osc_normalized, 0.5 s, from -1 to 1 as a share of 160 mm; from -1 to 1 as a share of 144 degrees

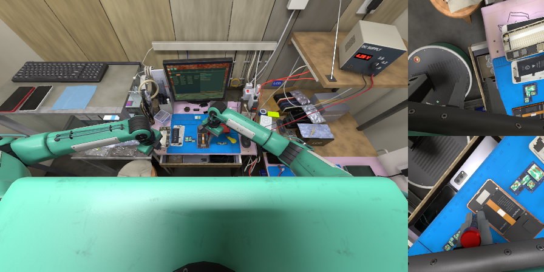R 497 -28 70, -21 16 -97, 62 78 0, 6. L 395 237 136, 0 1 -100, 91 -42 0, 27. Base. Head 0 60. Camera 121 1 765, 50 0 -87, 0 -100 0

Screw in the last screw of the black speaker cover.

[-0.004, 0.088, 0.035, -0.004, -0.010, 0.370, 1.00, 0.000, 0.000, 0.000, 0.000, 0.000, 0.000, 0.51, 0.000, 0.000, 0.000, 0.000, 0.000]
